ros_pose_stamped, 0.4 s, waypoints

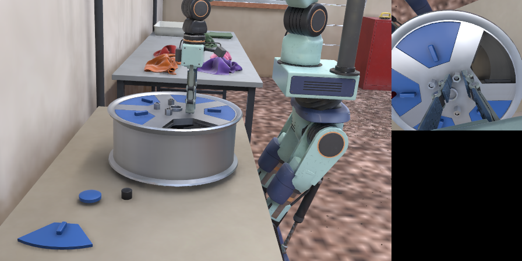R 390 213 211, 0 0 -100, 7 100 0, 30. Base. Camera 380 1481 567, -1 -94 -33, -100 -1 5
pose: {position: {x: 0.3902, y: 0.2132, z: 0.2106}, orientation: {x: 0.034, y: 0.999, z: 0.000, w: 0.002}}
gripper: {position: 0.0301}
base: {forward: 0.0000, left: 0.0000, turn_left: 0.000}

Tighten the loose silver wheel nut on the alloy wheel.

pose: {position: {x: 0.3904, y: 0.2130, z: 0.2096}, orientation: {x: 0.136, y: 0.991, z: 0.000, w: 0.002}}
gripper: {position: 0.0001}
base: {forward: -0.0001, left: 0.0001, turn_left: 0.000}
